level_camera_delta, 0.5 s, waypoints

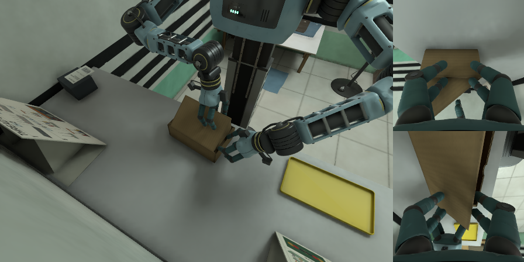R 59 518 410, 14 97 -19, 59 8 80, 50, tips 19 -33 131, 19 33 131, -19 33 131, -19 -33 131. L 108 576 334, -51 78 36, -58 0 -81, 39, tips 19 28 131, 19 -28 131, -19 -29 131, -19 28 131. Base. Camera 653, -1 82 57, 100 1 0

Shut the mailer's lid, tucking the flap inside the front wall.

R501513502496499504484t500499501i500492498m500500501r500500500 L498508501499500499501t500500500i500500500m500504500r500497500 B500500500
